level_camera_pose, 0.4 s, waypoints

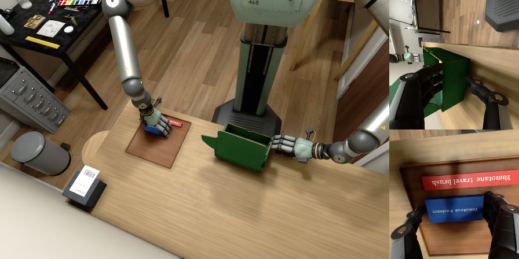R -275 933 528, 0 100 2, 93 1 -37, 118, tips 0 -68 145, 23 67 147, 0 67 147, -23 67 146. L 256 892 377, -76 55 35, 50 83 -24, 43, tips 0 31 145, 23 -29 147, 0 -29 147, -23 -29 147. Base. Camera 1774, -8 88 47, 100 9 0
R431733382500600502593501463118t500500500i500500500m500500500r500500500 L564723344424555535550583476043t500500500i500500500m500500500r500500500 B500500500

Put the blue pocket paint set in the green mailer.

R431734382500600502593501463108t500506500i500497500m500497500r500494500 L564725345425557534552582476027i500512498m500509499r500505500
